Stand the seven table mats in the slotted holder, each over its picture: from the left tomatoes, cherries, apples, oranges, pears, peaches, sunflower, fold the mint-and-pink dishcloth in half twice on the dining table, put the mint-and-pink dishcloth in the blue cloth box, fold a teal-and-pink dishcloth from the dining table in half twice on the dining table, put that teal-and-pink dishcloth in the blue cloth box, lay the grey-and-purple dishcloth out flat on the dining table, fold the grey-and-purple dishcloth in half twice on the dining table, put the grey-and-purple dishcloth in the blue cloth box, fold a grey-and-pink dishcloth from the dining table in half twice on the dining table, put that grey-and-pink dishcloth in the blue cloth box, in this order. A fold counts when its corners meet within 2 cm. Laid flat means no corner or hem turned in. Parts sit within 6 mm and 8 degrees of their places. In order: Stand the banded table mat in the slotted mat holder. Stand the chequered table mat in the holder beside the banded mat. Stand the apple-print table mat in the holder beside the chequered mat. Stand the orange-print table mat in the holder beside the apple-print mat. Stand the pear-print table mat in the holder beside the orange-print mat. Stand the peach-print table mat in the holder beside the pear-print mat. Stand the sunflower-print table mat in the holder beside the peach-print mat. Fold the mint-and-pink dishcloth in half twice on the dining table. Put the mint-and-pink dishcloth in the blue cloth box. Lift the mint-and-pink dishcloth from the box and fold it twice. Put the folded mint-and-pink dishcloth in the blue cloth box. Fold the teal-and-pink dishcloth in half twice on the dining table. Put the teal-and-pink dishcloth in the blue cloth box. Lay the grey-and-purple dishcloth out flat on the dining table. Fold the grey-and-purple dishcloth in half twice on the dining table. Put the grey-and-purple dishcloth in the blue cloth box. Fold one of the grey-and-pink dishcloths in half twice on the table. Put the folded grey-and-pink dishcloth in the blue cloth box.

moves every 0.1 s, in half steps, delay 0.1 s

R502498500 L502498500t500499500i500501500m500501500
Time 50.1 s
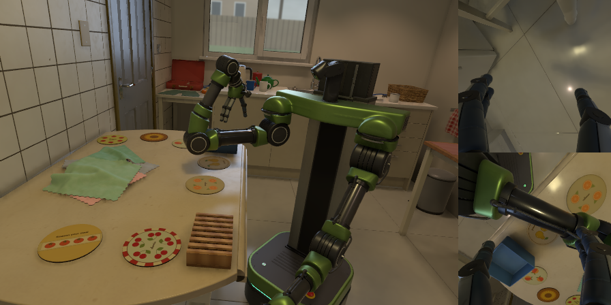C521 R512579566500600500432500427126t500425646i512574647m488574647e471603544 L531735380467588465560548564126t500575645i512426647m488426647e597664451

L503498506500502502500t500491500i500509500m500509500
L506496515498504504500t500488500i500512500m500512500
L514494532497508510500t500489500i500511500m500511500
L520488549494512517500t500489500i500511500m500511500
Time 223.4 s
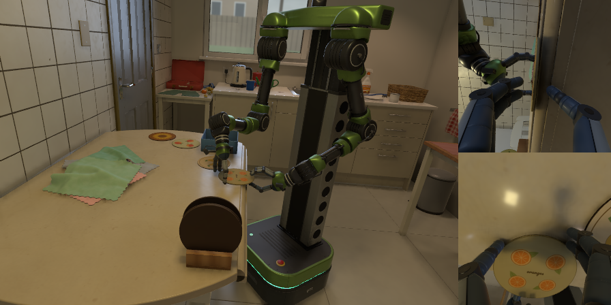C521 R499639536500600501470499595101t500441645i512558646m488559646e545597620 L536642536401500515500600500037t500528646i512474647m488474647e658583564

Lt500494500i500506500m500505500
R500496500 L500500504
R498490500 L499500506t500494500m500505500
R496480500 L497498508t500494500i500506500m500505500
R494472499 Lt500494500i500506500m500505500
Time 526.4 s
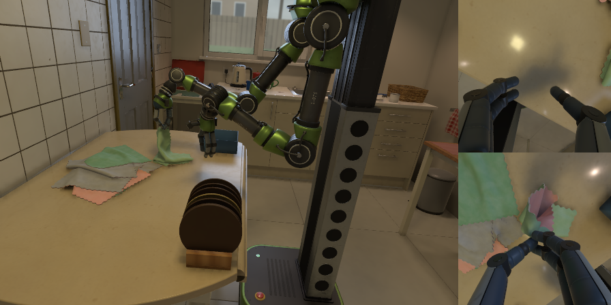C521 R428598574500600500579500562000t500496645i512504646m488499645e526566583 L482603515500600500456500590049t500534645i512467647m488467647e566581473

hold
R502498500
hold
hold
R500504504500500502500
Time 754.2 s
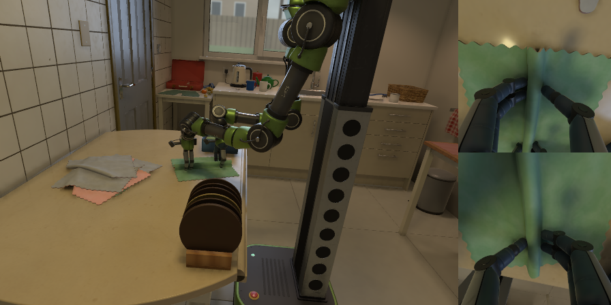C521 R498638566500600501468499595015t500483646i512516647m488514647e579581582 L460638553501600500469500595017t500517646i512482647m488483647e536576489

Rt500506499i500495500m500493499 Lt500494500i500505500m500505500
Rt500506500i500495500m500494500 Lt500494500i500505500m500505500
Ri500495500m500495500 Lt500494500i500505500m500506500
Rt500504500i500495500m500495500 Lt500494500i500505500m500506500
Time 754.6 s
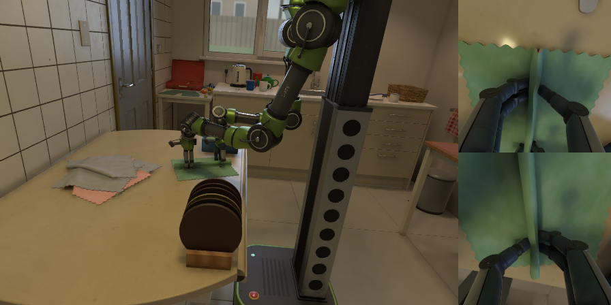C521 R498638566500600501469499595004t500488645i512511647m488509647e579581582 L460638554501600500469500595007t500511646i512487647m488487647e536576489

Rt500505500i500495500m500494500 Lt500494500i500505500m500506500
Rt500506500i500495500m500494500 Lt500494500i500505500m500506500
Rt500501499i500494499m500496499 Lt500498499i500506500m500507499
Rt500501499i500493500m500498499 L502504496i500507500m500508499
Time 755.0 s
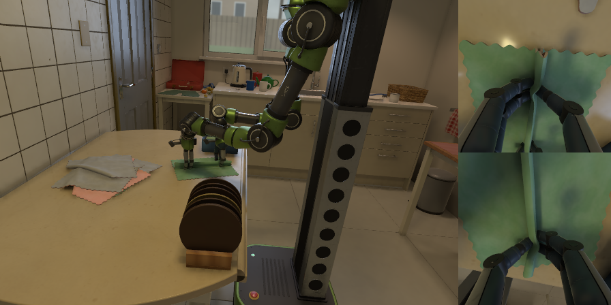C521 R498638566500600501468499595000t500490647i512508647m488507648e579581582 L460638554501600500469500595000t500507647i512491647m488491648e536576489

Ri500493499m500498498 Li500508499m500504498
Rt500512495i500493496m500490496 Lt500496498i500503498m500504498
Rt500520491i500487493m500484493 Lt500487494i500509495m500510495
Rt500527485i500482489m500479489 Lt500479489i500515492m500517492
Ri500482490 Lt500474485i500520490m500522489
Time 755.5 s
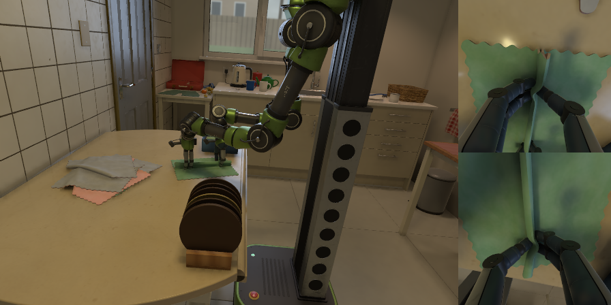C521 R498638566500600501469499595000t500491646i512505647m488505647e579581582 L460638553501600500469500595000t500508646i512494647m488493647e536576489

Rt500525486
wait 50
R502498500 L502498498
R502494500 L502494498
R502486500 L502486498
R502478498 L500478498
R502466496498500500500 L502466496502500502500
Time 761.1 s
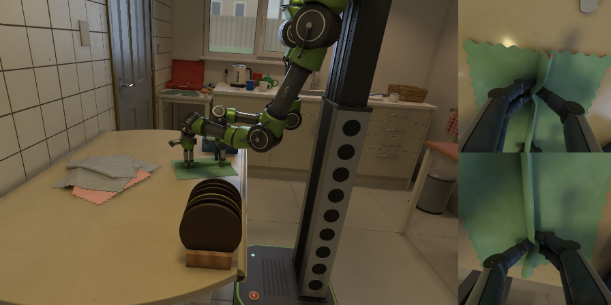C521 R498637566500600501468499595000t500491646i512505647m488505647e579581582 L460637553501600500469501595000t500508646i512494647m488493647e537576489

R505458493 L503458492
R506446487 L506446487
R509436479 L506436481
R511430473 L509430473
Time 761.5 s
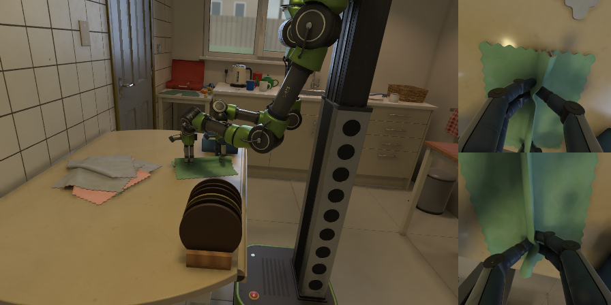C521 R498629564500600500469500595000t500491646i512505647m488505647e579581582 L460629552500600500469500595000t500508646i512494647m488494647e538577487

R512430469 L510430469
R515434463 L513432461
R517436456 L515436456
R520442448500498498500 L519442446
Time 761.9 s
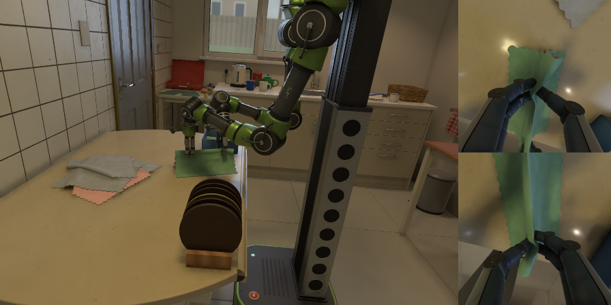C521 R500616558500600501469499595000t500491646i512505647m488505647e578581583 L462616546500600501469499595000t500508646i512494647m488494647e540578485

R523448444 L521446440500498500500
R523454440 L524452434
R526460437498498500500 L524458434
R524468438 L524470436498498498500
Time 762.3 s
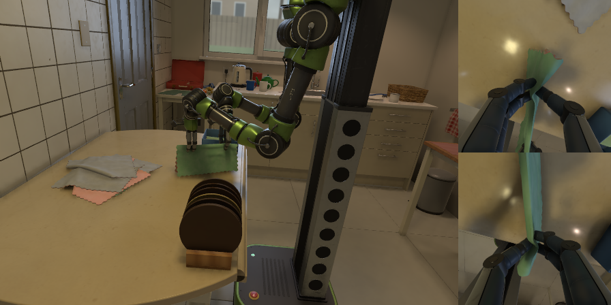C521 R503609550500600501468499595000t500491646i512505647m488505647e577581584 L465608536500600501468499595000t500508646i512494647m488494647e545579481

R523478442 L523480440
R520490448 L521490446
R518498454 L516496454
R514502465 L512502465500500500500
